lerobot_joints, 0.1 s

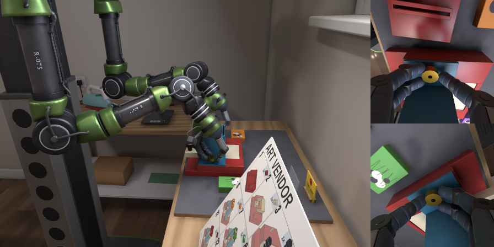R joints -25 -9 116 -26 -73 -121, 456 -76 81, 11 20 -97, -88 48 0, 16, tips 0 -17 144, 12 17 145, -12 15 145. L joints -13 -9 115 5 -65 -167, 461 95 81, -2 -23 -97, 100 -7 0, 20, tips 0 18 145, 12 -19 147, -12 -18 146. Torso joints 730. Base. Camera 479 -817 506, -13 91 -39, 99 12 -5
{"right_j1.pos": -25.1, "right_j2.pos": -9.1, "right_j3.pos": 115.9, "right_j4.pos": -26.0, "right_j5.pos": -73.4, "right_j6.pos": -121.4, "right_grip.pos": 13, "right_thumb_x.pos": 0.0, "right_thumb_y.pos": -17.1, "right_thumb_z.pos": 144.1, "right_index_x.pos": 11.5, "right_index_y.pos": 17.0, "right_index_z.pos": 145.5, "right_middle_x.pos": -11.5, "right_middle_y.pos": 14.8, "right_middle_z.pos": 145.1, "left_j1.pos": -12.6, "left_j2.pos": -8.5, "left_j3.pos": 115.4, "left_j4.pos": 5.0, "left_j5.pos": -65.4, "left_j6.pos": -167.0, "left_grip.pos": 16, "left_thumb_x.pos": 0.0, "left_thumb_y.pos": 18.0, "left_thumb_z.pos": 145.2, "left_index_x.pos": 11.5, "left_index_y.pos": -18.9, "left_index_z.pos": 147.0, "left_middle_x.pos": -11.5, "left_middle_y.pos": -18.5, "left_middle_z.pos": 146.1, "t1.pos": 730.2, "forward.pos": 0.0, "left.pos": 0.0, "turn_left.pos": 0.0}

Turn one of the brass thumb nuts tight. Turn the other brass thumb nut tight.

{"right_j1.pos": -19.2, "right_j2.pos": -9.4, "right_j3.pos": 116.2, "right_j4.pos": -8.3, "right_j5.pos": -65.7, "right_j6.pos": -148.4, "right_grip.pos": 24, "right_thumb_x.pos": 0.0, "right_thumb_y.pos": -25.3, "right_thumb_z.pos": 145.6, "right_index_x.pos": 11.5, "right_index_y.pos": 24.1, "right_index_z.pos": 147.0, "right_middle_x.pos": -11.5, "right_middle_y.pos": 24.0, "right_middle_z.pos": 146.6, "left_j1.pos": -18.4, "left_j2.pos": -9.9, "left_j3.pos": 116.6, "left_j4.pos": -14.8, "left_j5.pos": -67.7, "left_j6.pos": -138.2, "left_grip.pos": 21, "left_thumb_x.pos": 0.0, "left_thumb_y.pos": 21.8, "left_thumb_z.pos": 145.2, "left_index_x.pos": 11.5, "left_index_y.pos": -21.6, "left_index_z.pos": 145.9, "left_middle_x.pos": -11.5, "left_middle_y.pos": -21.5, "left_middle_z.pos": 146.2, "t1.pos": 730.3, "forward.pos": 0.2, "left.pos": 0.1, "turn_left.pos": 0.0}
